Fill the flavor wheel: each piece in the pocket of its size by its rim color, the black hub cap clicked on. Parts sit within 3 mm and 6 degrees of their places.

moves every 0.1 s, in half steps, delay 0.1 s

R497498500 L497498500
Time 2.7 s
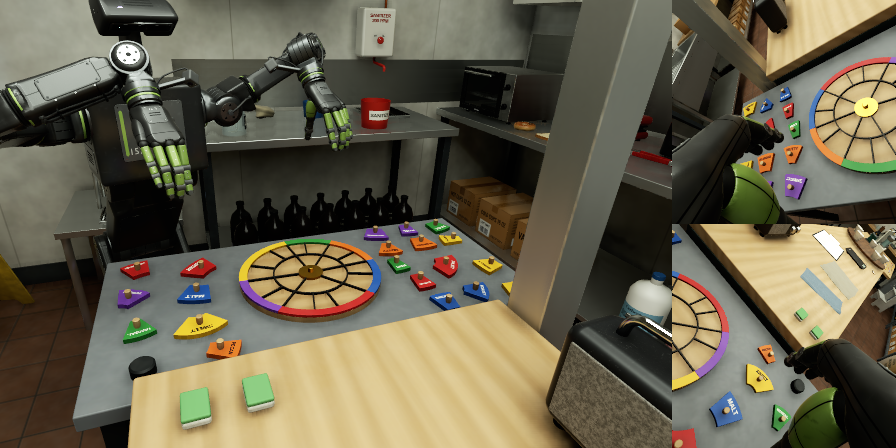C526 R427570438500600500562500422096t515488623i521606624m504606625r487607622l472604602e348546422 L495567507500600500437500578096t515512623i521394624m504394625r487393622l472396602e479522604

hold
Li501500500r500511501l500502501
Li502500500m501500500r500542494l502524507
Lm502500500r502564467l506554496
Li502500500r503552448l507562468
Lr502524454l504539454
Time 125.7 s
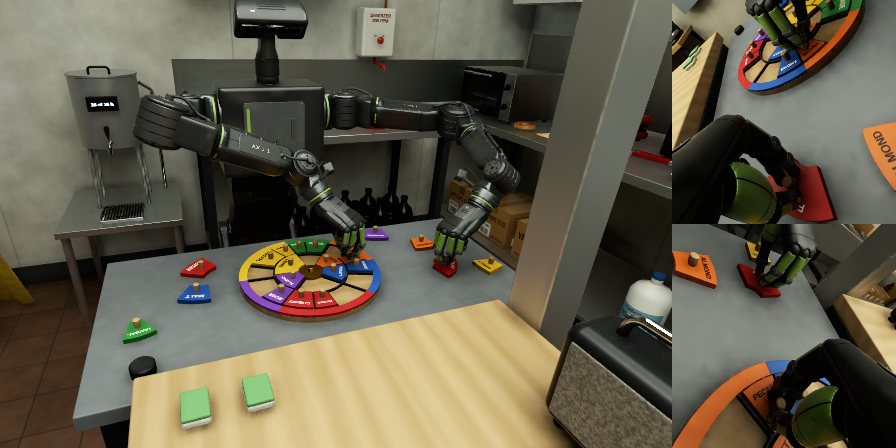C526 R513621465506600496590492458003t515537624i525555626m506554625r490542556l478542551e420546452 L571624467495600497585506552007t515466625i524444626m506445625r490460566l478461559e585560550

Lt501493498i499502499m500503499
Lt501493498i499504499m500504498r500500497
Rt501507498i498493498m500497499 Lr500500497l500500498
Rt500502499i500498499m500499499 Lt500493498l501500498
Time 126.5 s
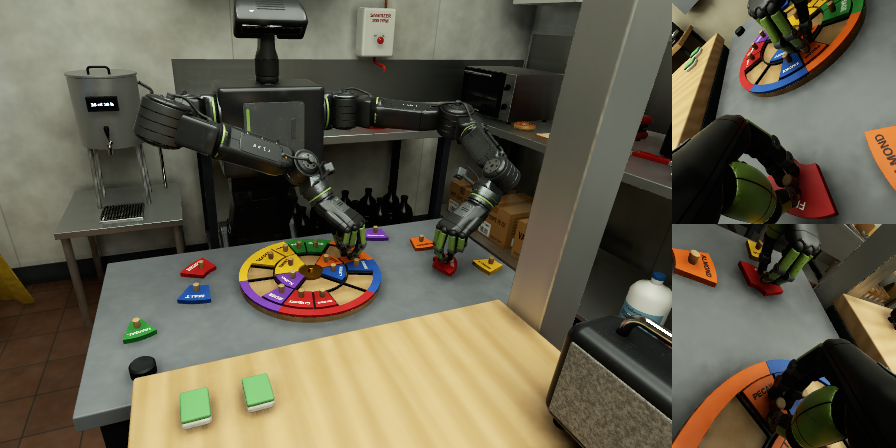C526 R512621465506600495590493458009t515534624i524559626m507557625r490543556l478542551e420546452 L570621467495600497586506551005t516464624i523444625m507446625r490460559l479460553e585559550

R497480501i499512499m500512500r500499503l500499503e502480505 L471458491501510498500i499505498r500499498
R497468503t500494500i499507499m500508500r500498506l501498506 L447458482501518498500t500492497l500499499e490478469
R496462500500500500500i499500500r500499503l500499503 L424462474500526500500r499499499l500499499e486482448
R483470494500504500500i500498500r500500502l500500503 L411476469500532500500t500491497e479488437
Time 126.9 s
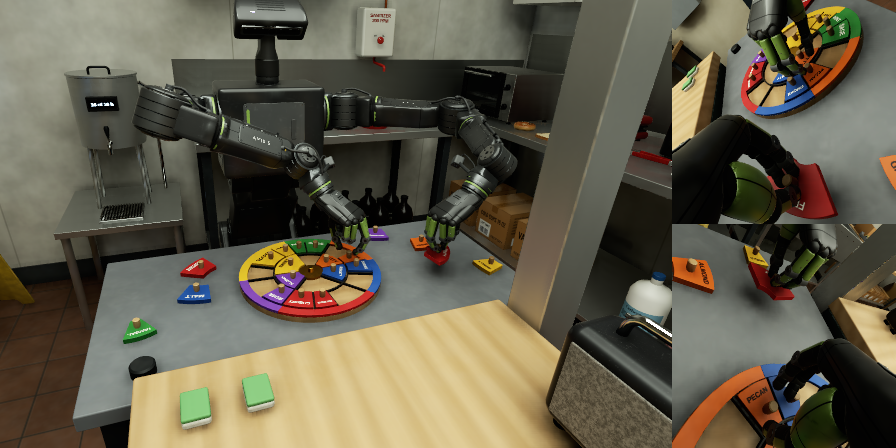C526 R512616465506600495591493458030t515524624i524570625m507568625r490541561l478540555e420542453 L562613464496600498591505542004t515464624i523444625m506446625r490459557l479460552e584557547

R466486487500510500500r500500502l500500502 L406492467500534500500r499499499l500499499
R437494474500518500500 L404498466500534500500r500498499
R410496462500524500500r500500502 L404498466500534500500
R391498455503528499500r500500502l501500501e404500498 L406498467500534500500e454500423
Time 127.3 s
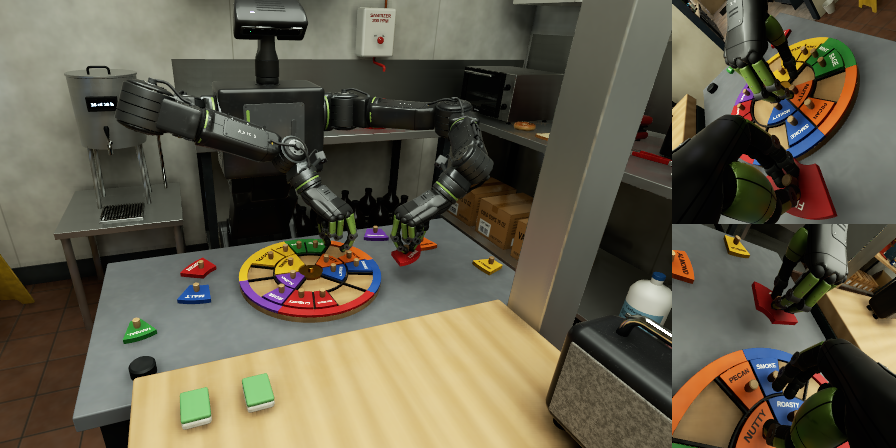C526 R500613459505600495585493447028t515525624i524568625m507568625r490541563l478540558e408540452 L540612455495600499599505514004t515464624i523444625m506446625r490457556l478458551e577556528

R385498453503532499500r500500502l501500501e398498504 L406496467499534502500e448498423
R385498453502532501500e397502513 L406496467499534502500e442504421
R385500453501532503500r500499501e399506520 L406500467500534500500e431508423
R385500453501532503500r500499501e398508528 L406500467498534499500e424508422
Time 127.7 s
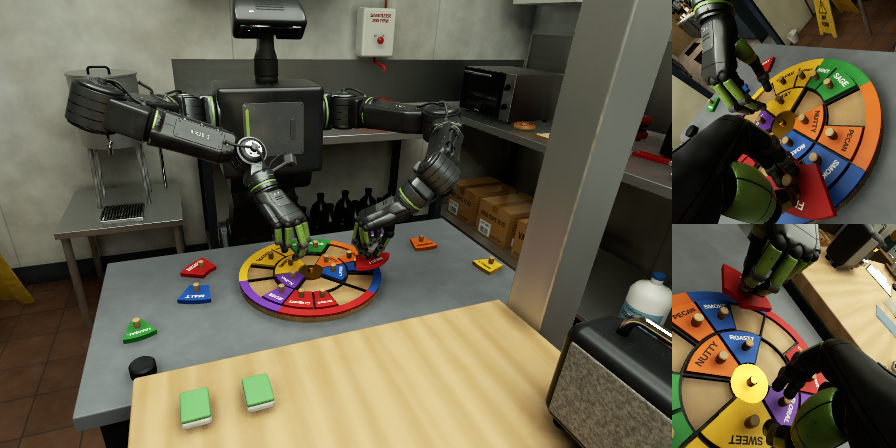C526 R478613450505600495572493431028t515525624i524568625m507568625r490541565l479540559e390540453 L522612449494600501599506491004t515464624i523444625m506446625r490457556l478458551e568556516

R387496453500532500500e397508536 L406496467498534499500e417506426
R387498453500532500500e401512542 L411496469500532500500e405508434
R387498453502532501500e407516548 L419498472498528499500e409508442
R393498455501530503500e417518550 L441504482493522497500
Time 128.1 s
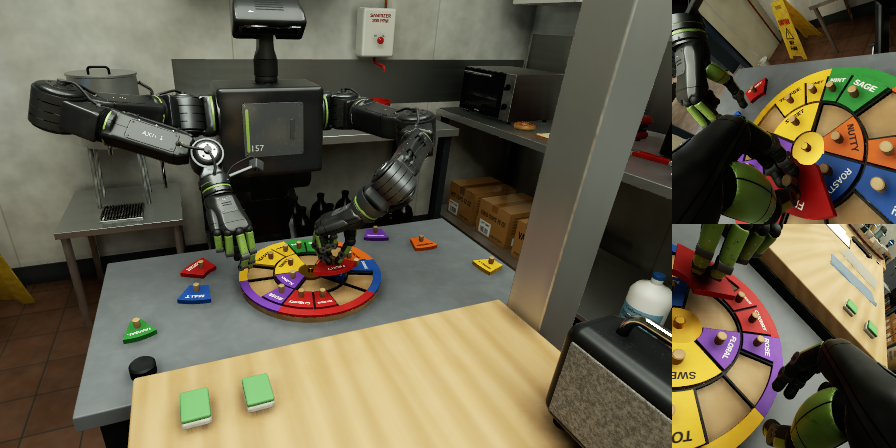C526 R453613439504600495552494415028t515525624i524568625m507568625r490540566l479540559e367542461 L502611441495600502594505467004t515464624i523444625m506446625r490457556l478458551e550557500

R406498460501526503500e429522548 L464508493485514494500
R435498473499518502500e455520534 L487512500481506493500i499506498
R464498487499510502500e473522520 L500516504481500495500
R485500494499506502500 L504518506484498496500t500491497
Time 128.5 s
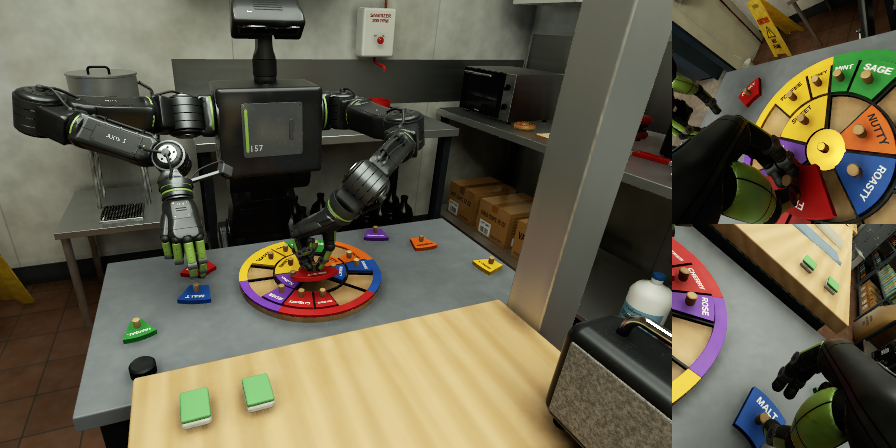C526 R434614432502600495538495407028t515525624i524568625m507568625r490540566l479540559e352547471 L495614438500600492591497458004t515464624i524444625m506447625r490457556l478458551e543557496

R493500497 L502512505491500496500
L499506504
L499500502
hold
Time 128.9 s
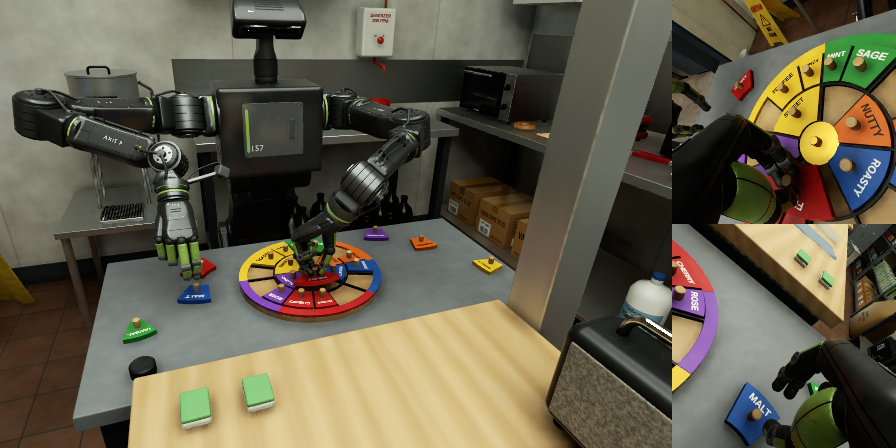C526 R432614431502600495536495407028t515525624i524568625m507568625r490540566l479540559e350549473 L495617438502599486591493459003t515464624i524444625m506447625r490457556l478458551e546557498

hold
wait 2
R503498503 L503498503
R505498504 L505498504
hold
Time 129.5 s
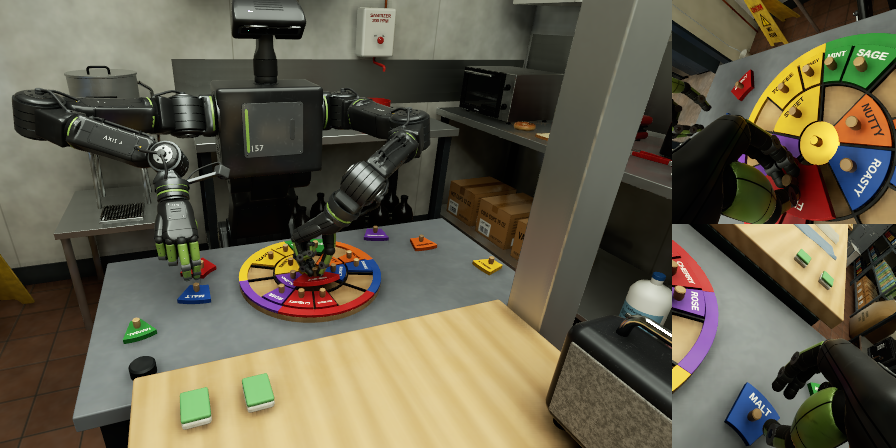C526 R433614431502600495536495407028t515525624i524568625m507568625r490540566l479540559e350549473 L495617438501599486591493459003t515464624i524444625m506447625r490457556l478458551e547557498

hold
hold
R502514505t500503500i500495500m500496500 L505504504499492504500
R506532507 L509508505498488506500
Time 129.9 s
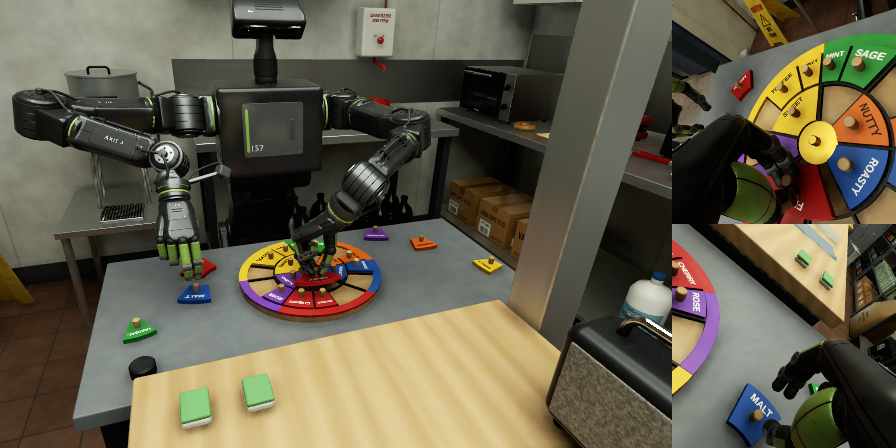C526 R433614431502600495536495407028t515525624i524568625m507568625r490540566l479540559e350549472 L495617439501599486591493459003t515464624i524444625m506447625r490457556l478458551e547557498

R506538507i500495500m500496500 L509510505499492504500
R504534506t500503501i500495500m500496501 L503508503
R501524503i500495500m500496501 L498504506t501491498i499507498
R501514503t500503500i500495500m500495500 L496500509
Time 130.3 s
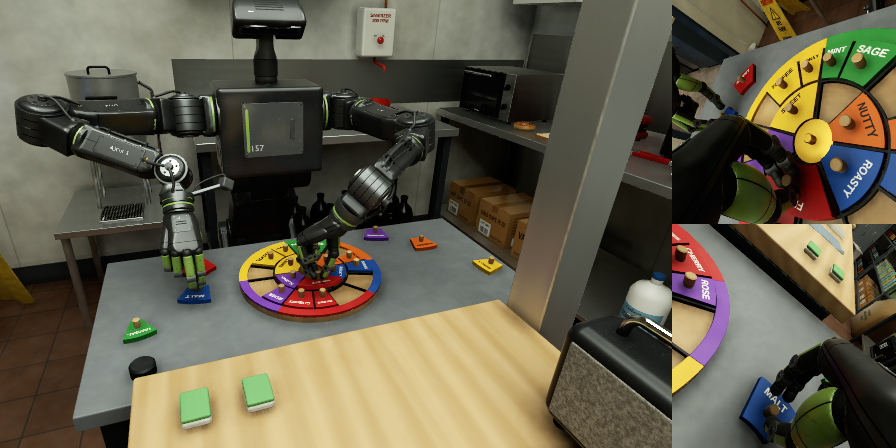C526 R434622432501600495536495407019t515529624i524561626m507563626r490540566l479540559e352552470 L496619439500599485593495464003t515464624i524444625m506447625r490457556l478458551e550559500

R501504503t499505500i500495500m500494500 L498498512
Rt499505500i500495500m500494500 L500498511502498501500t501492497i498505497m500503499
Rt500505500i500494500m500494500 L503504503513498505500t501493498i498504498m500501500
Rt500505500i500494500m500494500 L503508497522500508500t502492497i499504498m500502499
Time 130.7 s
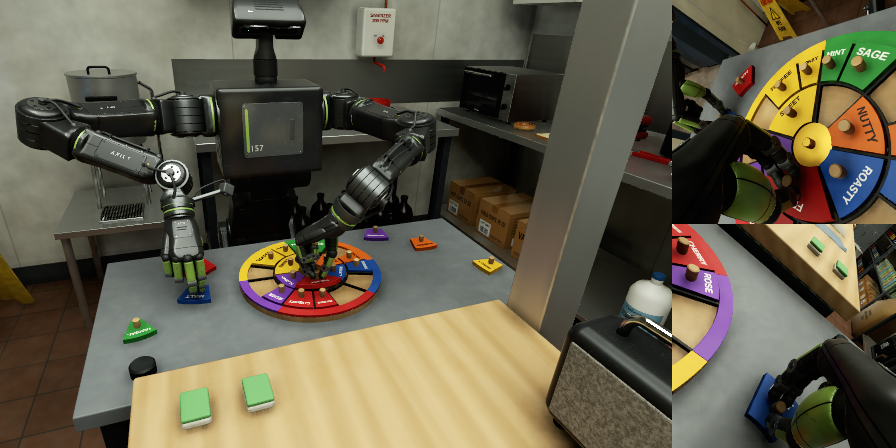C526 R434624432502600495536495407008t515533625i524555626m507557626r490540566l479540559e352552470 L496619440499599487594496465003t514464624i524445625m506447625r490457556l478458551e550560500

Rt500504499i499499499m500498499 L502510494522502508500t502491497i499505498
Rt501508497i499498498m499497497r500500498l500500499 L501506496517502506500t502489497i499506498m500503499
Rt501513495i499497497m499495496r500500497l500500497 L502502501
Rt501512496 Lt501490497
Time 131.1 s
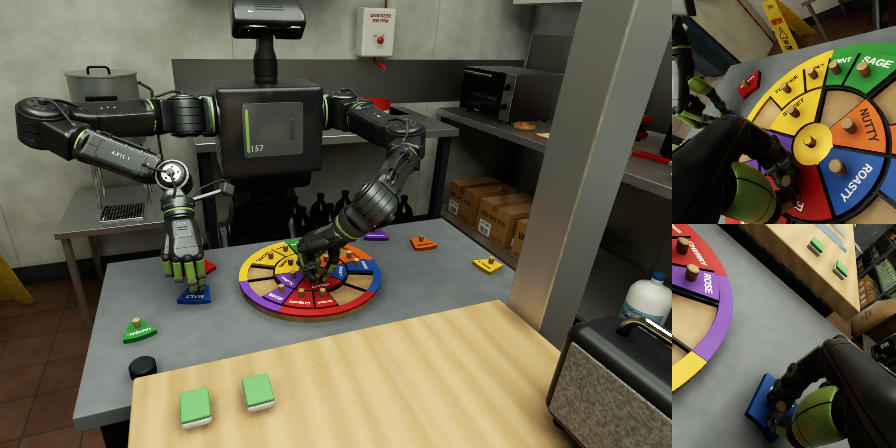C526 R434624432501600495536495407005t515535624i524554625m506555626r490540565l479540559e352552470 L496621439494600501593506465003t515464624i524444625m506447625r490457556l478458551e543564496

Ri499495498m500494497r500500497
Rr500500497l501501498
Rl501501498 Lt501493498i499505498
Rr500500497l501501498 Lt500498499i500502499m500501499
R501496503 Lt500501500i500499500m500499500
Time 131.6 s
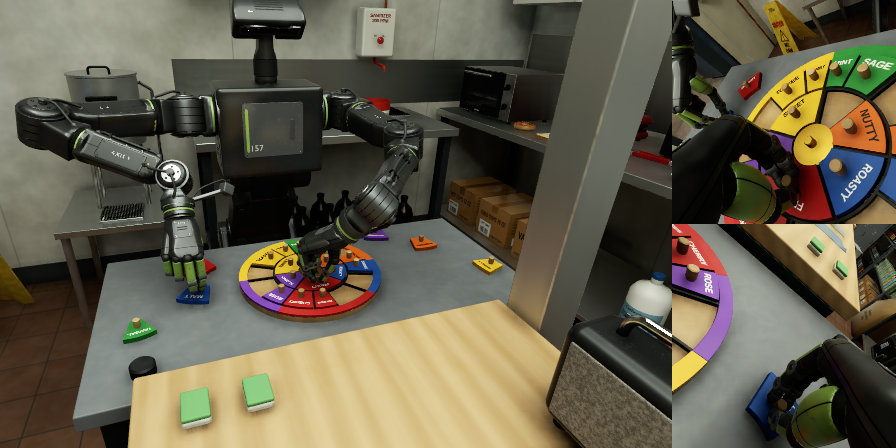C526 R434624432502600495536495407003t516536624i524553625m506555625r490540561l479540555e352552470 L496621439494600501593506465003t515464624i524444625m506447625r490457556l478458551e543564496

R501484503t500510497r500501497l500500498 L500498504t500503500i500497500m500496500
R503468503 L500496504502500501500t500505500i500495500m500494500
R513460505500494500500 L501488503t500512500i500488500m500485500r500502504l500502504
R529458507500486500500r500501498l500501498e511476493 L501480503500500500500t500510500i500490500r500501503l500501503
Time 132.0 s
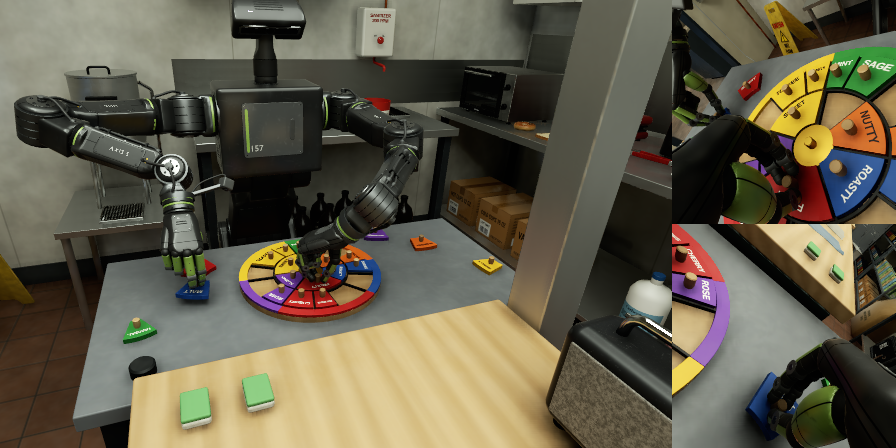C526 R435619432502600495537495407003t515536624i524553625m506555625r490541558l479541553e352551471 L496620439494600502593507465015t515470624i524439625m506440625r490458557l478459551e543563496

R558458511500474500500e529470479 L501468503t500505500m500492500r500502507l501502506e503478499
R582464516500462500500e544470469 L505464504e502474501
R596478517500456500500r499502499e562474461 L513472511500504500500r500500504l500500503
R603490517500452500500e569480460 L527484525500510500500r500500502l500500502
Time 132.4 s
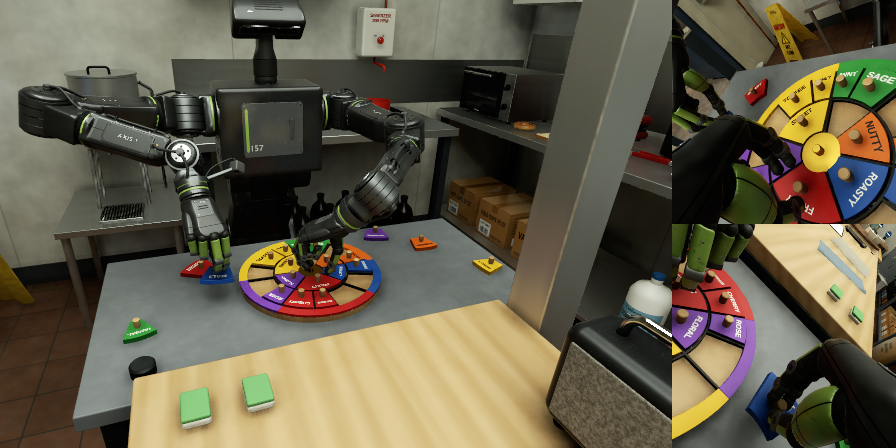C526 R448612434503600496556495418003t515536624i524553625m506555625r490541556l478542551e358546467 L497614440494600501593506464028t515475624i524432625m506431625r490459563l479461557e543560496

R604496520501450498500e574484462 L551492547500518500500r500500502l500500502
R604498520501452498500e575488464 L572496565500528500500
R604498520500452500500e583488467 L584496577500532500500r500500502
R604498520498452499500e590488472 L589498581500534500500
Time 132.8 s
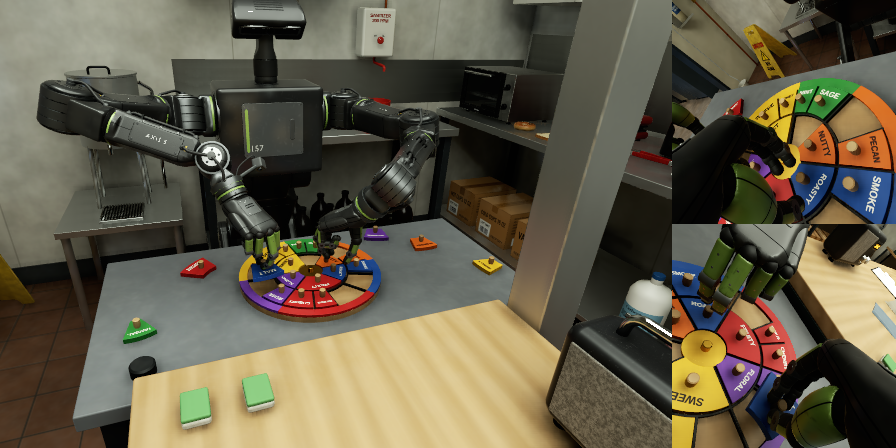C526 R474612438504600498585496447003t515536624i524553625m506555625r490543556l478542551e379541456 L511613452495600502585506447028t515475624i524432625m506432625r490459565l478461559e556557504

R602496519499452497500 L591498581500536500500
R603498517501450498500 L591498583503536499500
R603498517501450498500e550512487 L589498582503536499500e550494555
R600498518501452498500 L589498581501534498500e547488558
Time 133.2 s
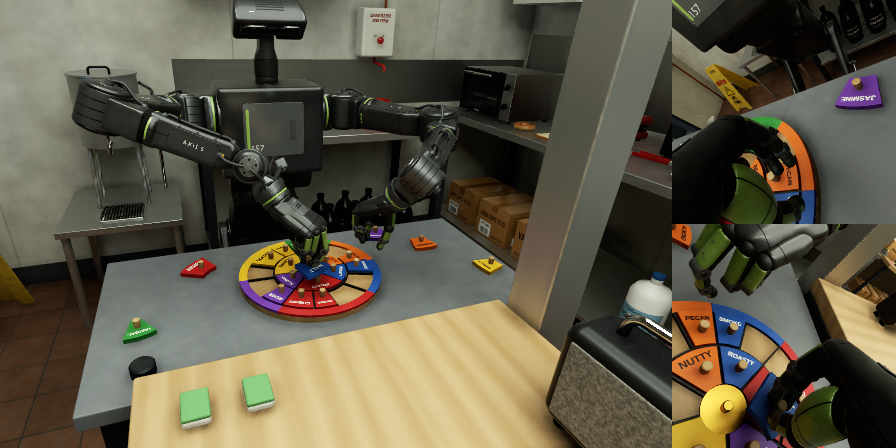C526 R497612442505600499598495482003t515536624i524553625m506555625r490543556l478542551e398542452 L531613470496600503568505426028t515475624i524432625m506432625r490459566l478461559e569556517

R598498518500454500500 L589498581501534498500e543490561
R589498519499456497500t499510497m499493497 L589498581503536499500
R561502514496468492500 L586498577503534499500
R533506508493480485500 L576496569503530499500e528482557
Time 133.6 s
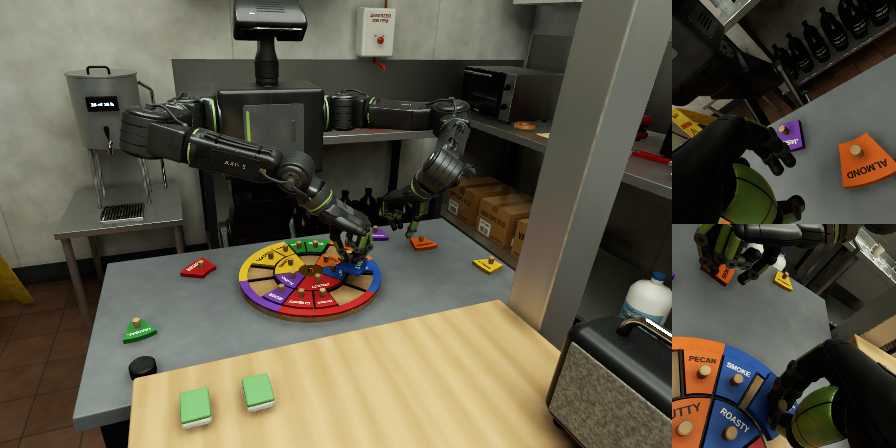C526 R514612445506600501599494510003t515536624i524553625m506555625r490543556l478542551e413551451 L549613485497600504549505413028t515475624i524432625m506432625r490459566l478461559e576555528

R509516504494490481500 L551498551501522498500e516478536
R497520503495498479500 L526498527501514498500e509490522
R494520500496500483500 L512500513e504502508
R496516500497500490500 L506500507502502501500e501502503
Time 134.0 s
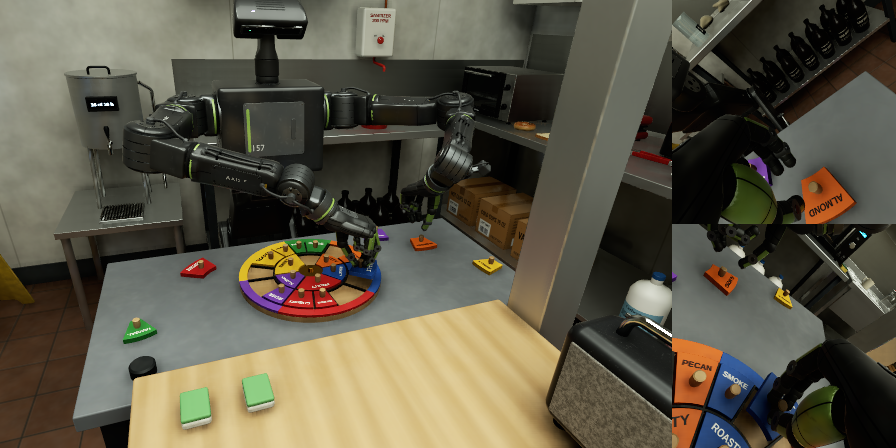C526 R517616445519598497597482517003t515536624i524553625m506555625r490543556l478542551e413558450 L559613495498600504536505407028t515475624i524432625m506432625r490459566l478461559e581552537

L503498503500502500500
hold
L497498503
hold
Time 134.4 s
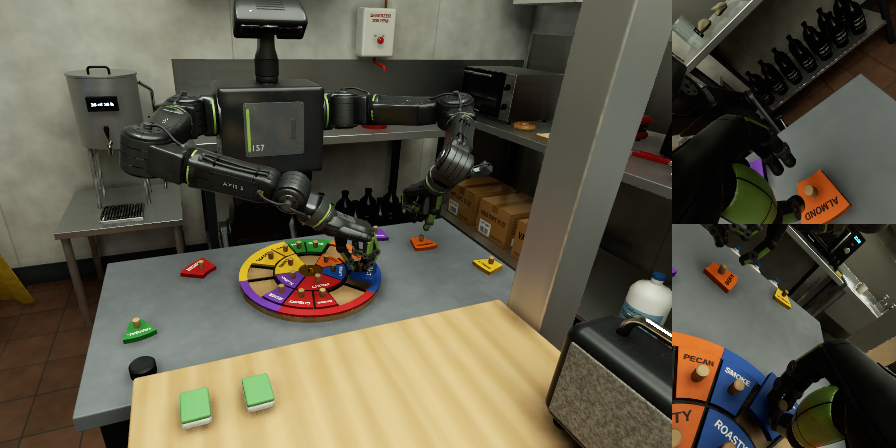C526 R518617445521598496596479517003t515536624i524553625m506555625r490543556l478542551e411560450 L560614495498600505535505407028t515475624i524432625m506432625r490459566l478461559e581552538

hold
hold
R496498500 L496498499
R494498500 L494498498
hold
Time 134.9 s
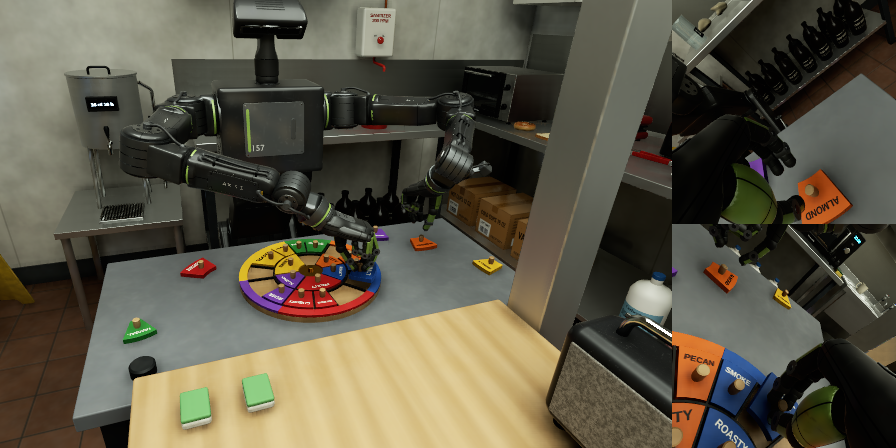C526 R517617445521598496596479517003t515536624i524553625m506555625r490543556l478542551e411560450 L560614495498600505535505407028t515475624i524432625m506432625r490459566l478461559e581552538

hold
R497498503
hold
R496500500 L499504502t500496500i500503500m500504500
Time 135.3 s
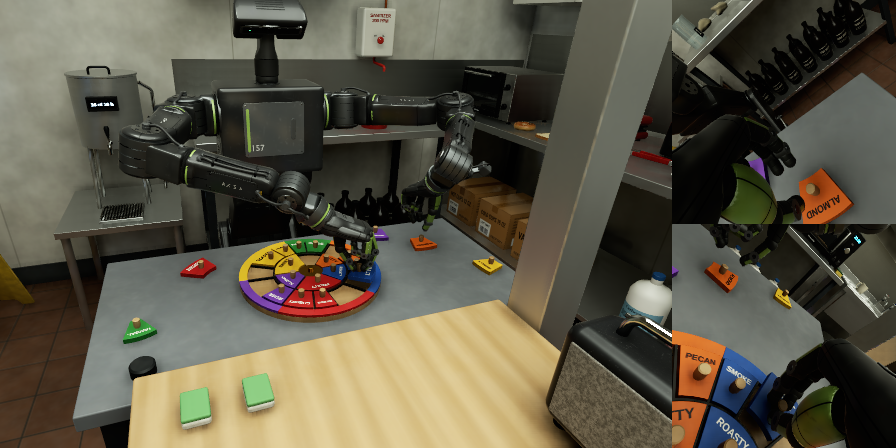C526 R517617445521598496596479517003t515536624i524553625m506555625r490543556l478542551e411560450 L559614495498600505535505407028t515475624i524432625m506432625r490459566l478461559e581552537

R496504500499502497500 L503520503
R494508500497502497500 L506534502t500496500m500504500
R496510500 L504538501t500496500i500503500m501504500
R496508500 L501532503i500503500m501504500
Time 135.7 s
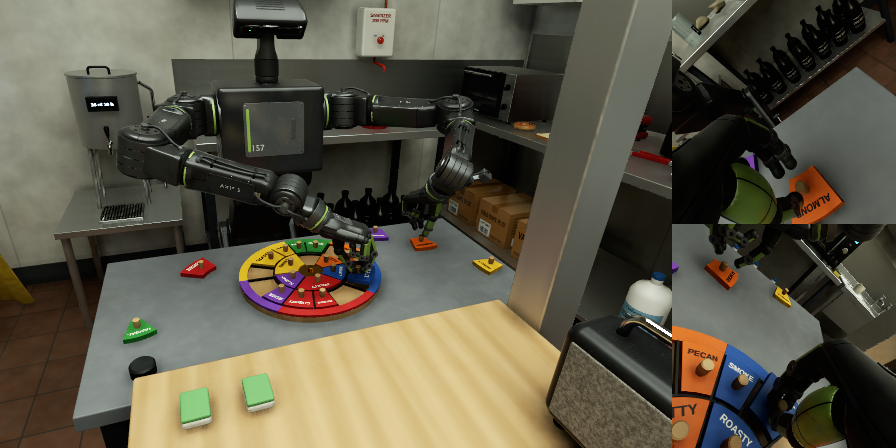C526 R517619444523597495596478516003t515536624i524553625m506555625r490543556l478542551e410560450 L561620495498600505535505407020t515470624i524435625m506436625r490459566l478461559e581555537

R490504503 L499520502t500497500m500504500
R488498504 L497510501t500497500i500503500m500505500
R486496503t498510497i499497499 Lt500497500i500503500m500505500
R490500503500500504500 Lt500496500i500503500m500505500
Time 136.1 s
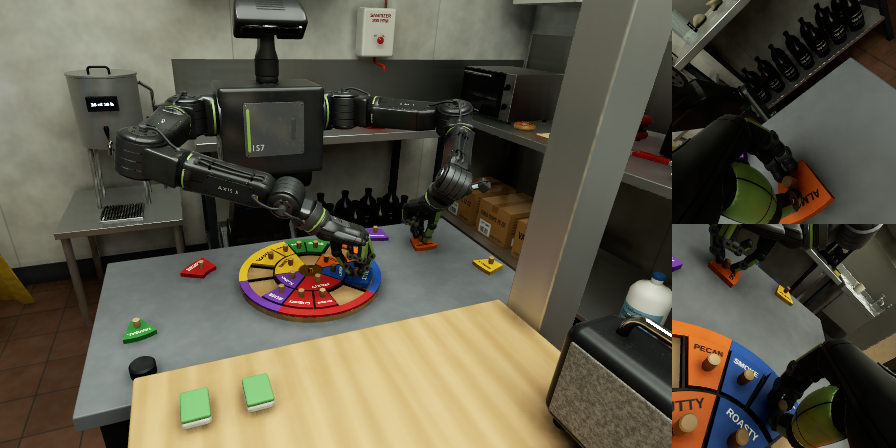C526 R515620445523597495596478516003t515536624i524553625m506555625r490543556l478542551e409561450 L561624495498600505535505407012t515467624i524438625m506441625r490459566l478461559e581557537

R499504502504500517500 Lt500496500i500503500m500505500
R504508500506500524500 Lt500496500i500503500m500505500
R504508500507500522500 Lt500498500i500504500m500505500
R502504501503500514500 Li499500500m500501499
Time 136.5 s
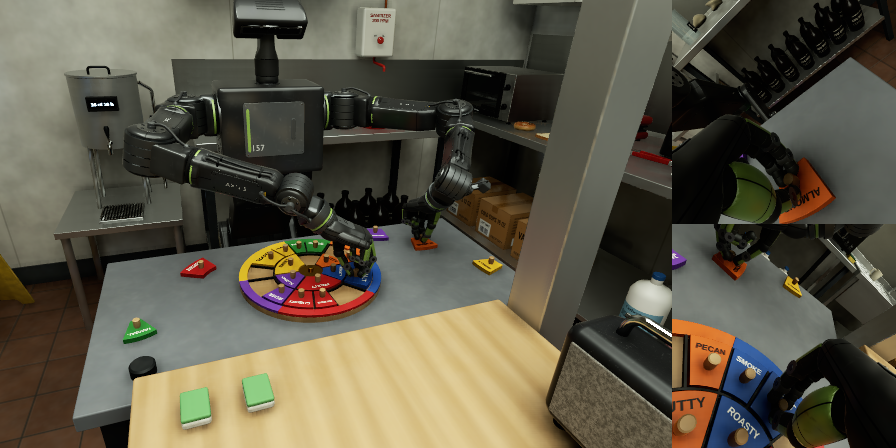C526 R516621445510600499598491516003t514537624i524554625m506556626r490543556l478542551e415559450 L561624495498600505535505407005t515464625i524441625m507447626r490459566l478461559e581557537

R499502502502500507500 Lt500494498i499501499m499501498r500500499l501500499
Lt501489496i499503498m499502497r500500497l501500497
Lt501489496i499505498m500503498
Li499506498r500500497
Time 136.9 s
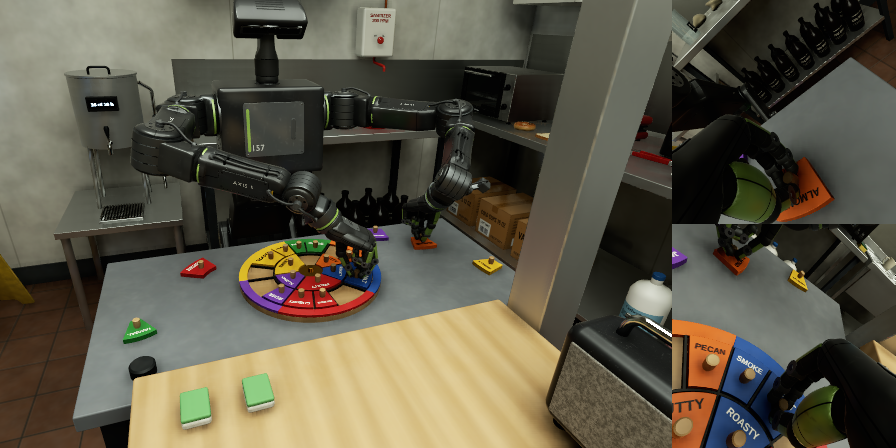C526 R516621445507600499599494516003t514537624i524554625m506556626r490543556l478542551e417559450 L561624495498600505535505407002t515461623i524440625m506449623r490459564l479461557e581557537

R497500501t500505498i499497499m500495498 L497492501t501496499m500500501r500500497l500500498
Rt500501500i500499500m500499500 L497478501l500500498
R497498501t500498500i500502500m500502500 L496466500500498500500m500499501r500500497l500499498e499480502
Rt500496500i500504500m500504500e504494501 L492460499500492500500r500500497l501499498e499484497
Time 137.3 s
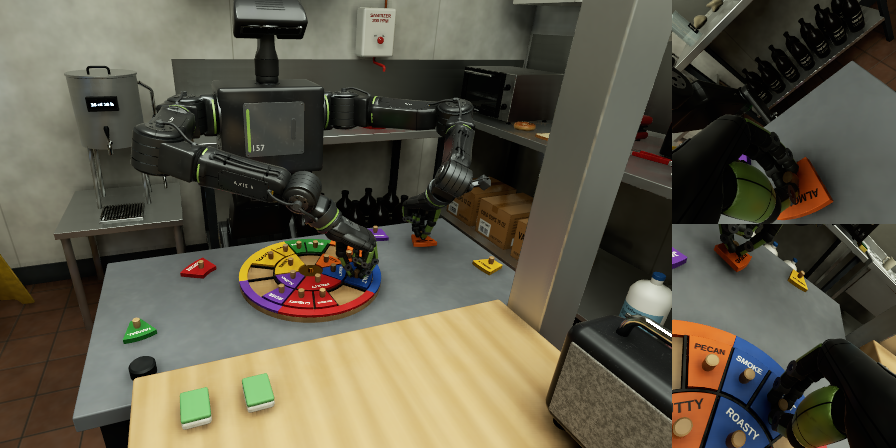C526 R516621445506600500599494516004t514536624i524554625m506556626r490543556l478542551e417559450 L561621495498600505536505407002t515462624i524440625m506449624r490460561l479461555e581556537

R497494503t500492500i500510500m500509500r500499501l500499501 L485458494500484500500e500486504
R497486503t500487500i500515500m500513499r500499502 L475458493500472500500r500499497l500499498e500486504
R497476501t501491500i500511500m500510499r500498506l501498505 L467466490500462500500
R497466501t501496500i500505500m501504499r500499504l501499504 L464482489500456500500
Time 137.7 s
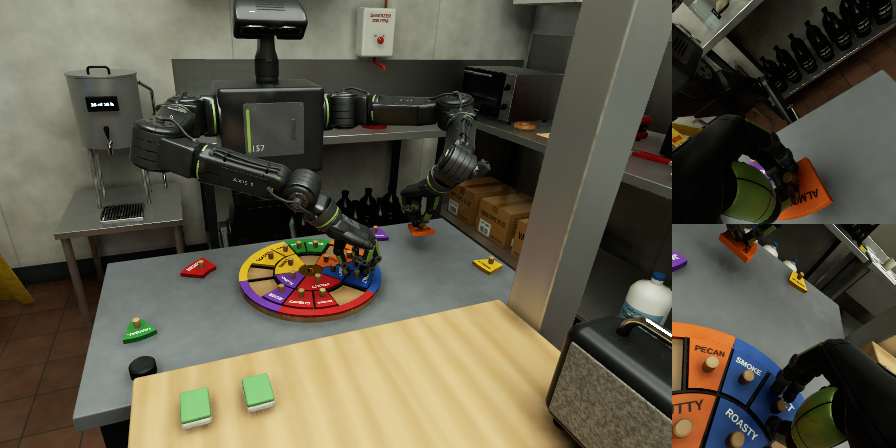C526 R516620445506600500599494516025t514527624i524566625m506567625r490542557l478541552e417557450 L557613493497600504550505414002t515462624i524440625m506449624r490459558l479459553e581552538

R496462500498502499500l501498504 L462494488500454500500
R487474501500510500500m500498500r500498503l501498503 L461498490500454500500r499499499l500500499
R473486505500522500500r500498504l501499503 L460498487500454500500t502494498e504496512
R453494506500538500500 L460498487500454500500
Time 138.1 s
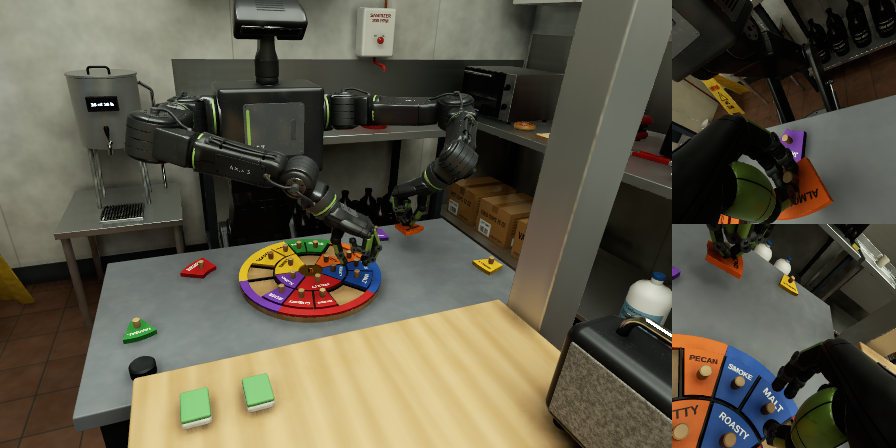C526 R514614445506600499599494510028t515525624i524568625m506569625r490540562l479538557e415553450 L549612491496600503577505436002t515462624i524440625m506449624r490458557l478459552e582553540

R438496505500548500500r500500502 L462498488500456500500r500499499
R435498508502550501500r500501501l500501501e456448509 L465498491500460500500t502493498i499507498l500499500
R438498511502550501500r500501501e454482504 L467498492498462499500t501495498i499506498m500499501
R434500510500554500500r500501501e451502501 L466498489498458499500
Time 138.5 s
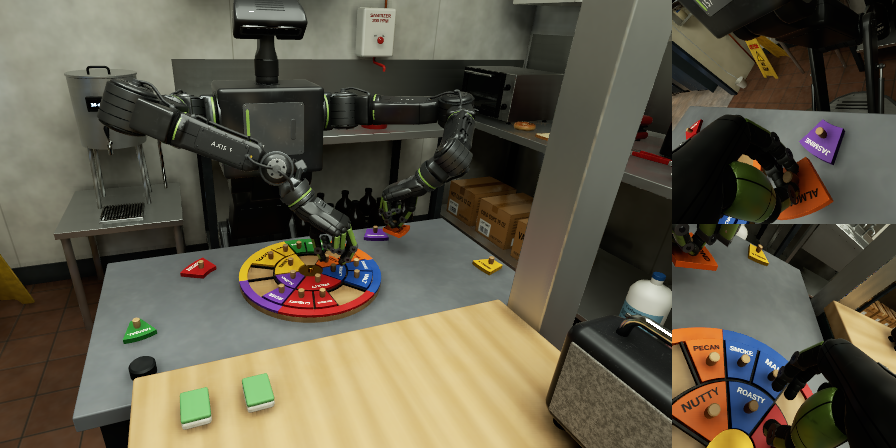C526 R502613446505600497597494476028t515525624i524568625m506568625r490540565l479539559e406540452 L541612488495600502593505463002t515461623i524440625m506449624r490457556l478458551e583552544

R431498508501560498500l500500501e452508501 L463498486500456500500
R429498507501562498500 L460496487500454500500
R429498507500560500500 L461496490500454500500
R431498508500560500500 L461498490497454501500t502494498i498506498
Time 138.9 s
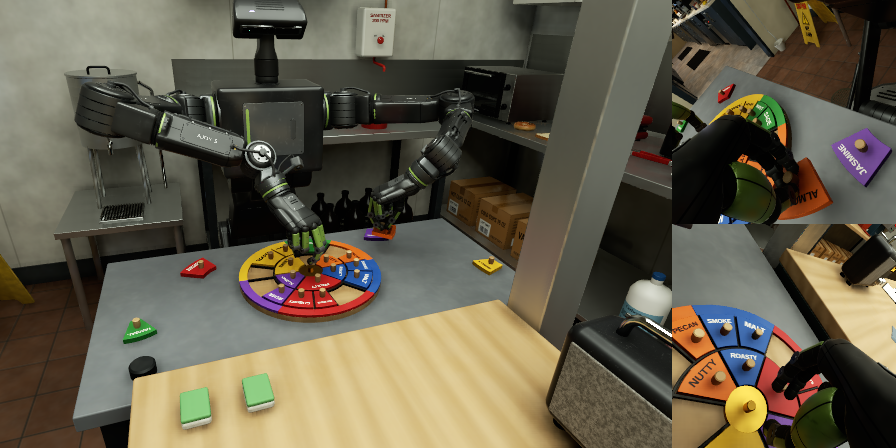C526 R487613448505600495578493437028t515525624i524568625m506568625r490540566l479539560e395541452 L533612485495600501600505497002t515462623i524441625m506448625r490457556l478458551e584552548

R429498507502562501500e486500503 L462498488498454499500t502492498i498507498m500501500
R428500509502562501500e490494503 L462498488500454500500t502491498i498508498
R428500509499560502500 L462498488500454500500t502493498i499507498e500484506
R428500509501560503500 L462498488500454500500t502492497i499508497e497478501
